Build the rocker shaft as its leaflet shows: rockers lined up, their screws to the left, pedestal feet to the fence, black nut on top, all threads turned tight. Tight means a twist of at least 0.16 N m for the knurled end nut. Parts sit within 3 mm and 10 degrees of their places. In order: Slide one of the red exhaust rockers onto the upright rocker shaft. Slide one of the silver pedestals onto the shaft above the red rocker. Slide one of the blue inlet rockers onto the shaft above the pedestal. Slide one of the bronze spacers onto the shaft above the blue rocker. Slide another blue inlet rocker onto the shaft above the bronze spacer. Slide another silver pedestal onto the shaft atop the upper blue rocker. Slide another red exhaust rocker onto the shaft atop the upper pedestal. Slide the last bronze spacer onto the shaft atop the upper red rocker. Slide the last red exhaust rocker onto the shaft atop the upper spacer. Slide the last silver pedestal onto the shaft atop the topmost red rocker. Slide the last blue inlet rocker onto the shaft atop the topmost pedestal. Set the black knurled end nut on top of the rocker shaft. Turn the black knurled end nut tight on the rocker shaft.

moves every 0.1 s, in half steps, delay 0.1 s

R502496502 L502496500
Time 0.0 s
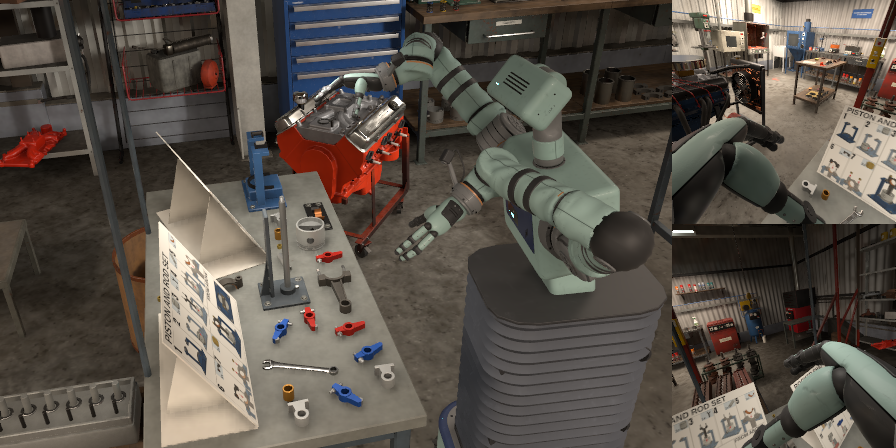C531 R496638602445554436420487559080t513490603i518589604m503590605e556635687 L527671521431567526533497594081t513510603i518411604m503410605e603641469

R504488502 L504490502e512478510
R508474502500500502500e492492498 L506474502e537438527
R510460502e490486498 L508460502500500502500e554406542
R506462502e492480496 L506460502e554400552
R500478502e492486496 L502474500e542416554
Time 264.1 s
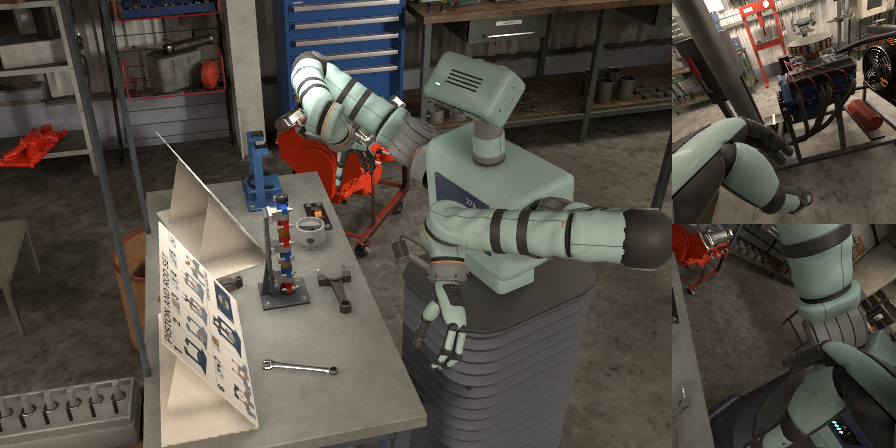C531 R505679597500600500573500568080t513490603i520588605m505589606e482634650 L528681453458588478454499589038t513486605i520435605m505436606e604632457

R502498502
hold
hold
hold
hold
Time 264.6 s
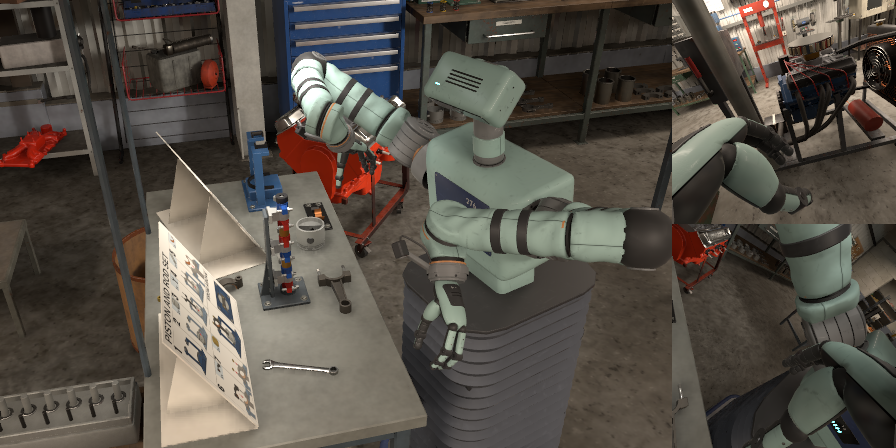C531 R505679597500600500573499568080t513490603i520588605m505589606e482634650 L528681453458588478454499589038t513486605i520435605m505436606e604632457

hold
hold
hold
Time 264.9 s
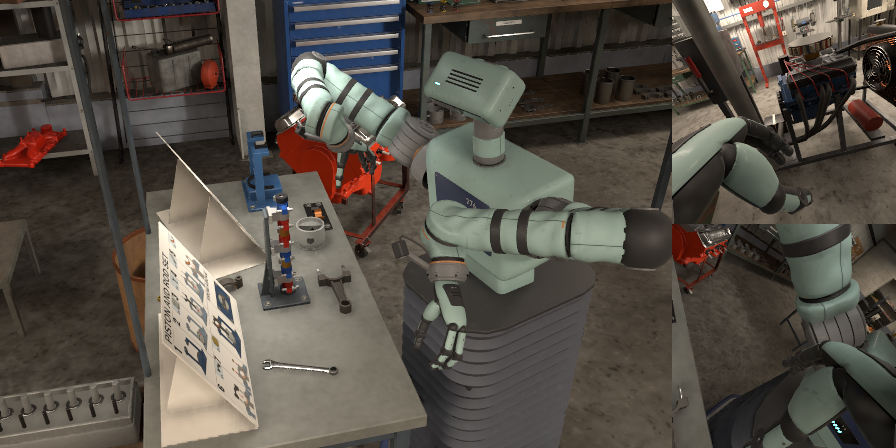C531 R505679597500600500573499568080t513490603i520588605m505589606e482634650 L528681453458588478454499589038t513486605i520435605m505436606e604632457

hold
hold
hold
hold
hold
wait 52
done
